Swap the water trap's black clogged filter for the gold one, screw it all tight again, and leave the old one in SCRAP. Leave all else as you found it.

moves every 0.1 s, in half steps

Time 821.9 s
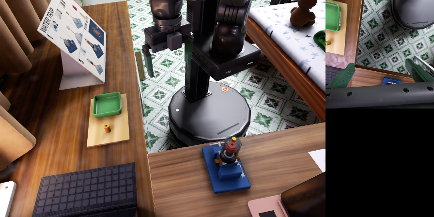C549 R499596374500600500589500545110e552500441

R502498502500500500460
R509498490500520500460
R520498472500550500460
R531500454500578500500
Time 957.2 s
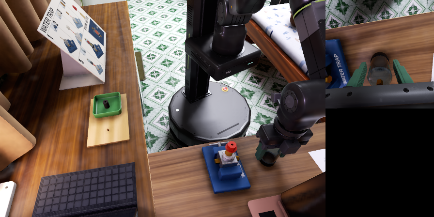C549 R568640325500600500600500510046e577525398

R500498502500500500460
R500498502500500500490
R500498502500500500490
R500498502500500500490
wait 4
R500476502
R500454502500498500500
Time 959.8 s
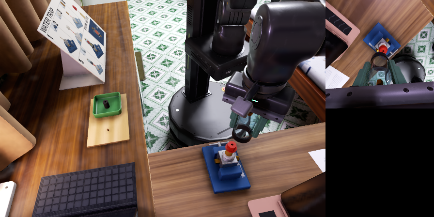C549 R538599319501600501414500550040e563518406

R480510499498462502500
hold
R500496502500498500500
hold
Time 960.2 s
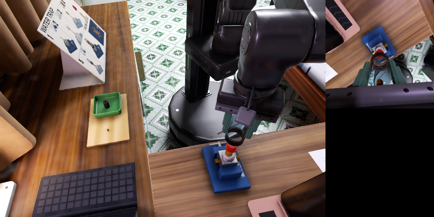C549 R536601319500600500406500535040e562519405

hold
R502520502
R502544502
R502568502
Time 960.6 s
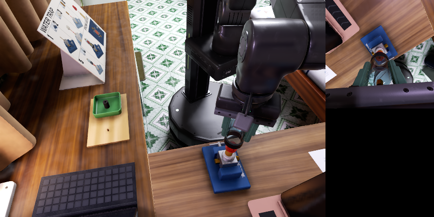C549 R536605319500600500406500535040e562520404

R500578502
R500564502
R500542502
R501526504
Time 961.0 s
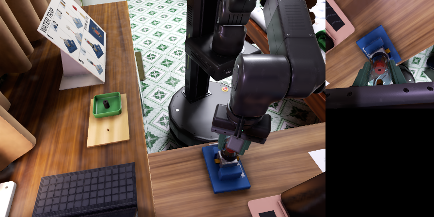C549 R536618319500600500406500535040e561524400

R501516504
hold
R500500502
hold
hold
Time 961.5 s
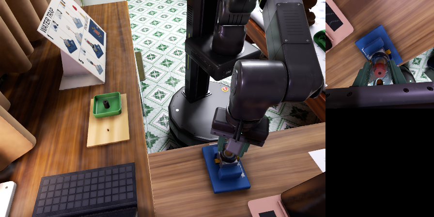C549 R536621319500600500406500535040e561524399

R500500502500516500500
R500500502500536500500
R500500502500566500500
R500500502500594500500
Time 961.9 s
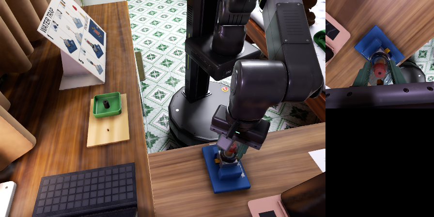C549 R536621319500600500419500559040e561524399

R500500502500606500500
R500500502500608500500
R500500502500608500500
R500500502500608500500
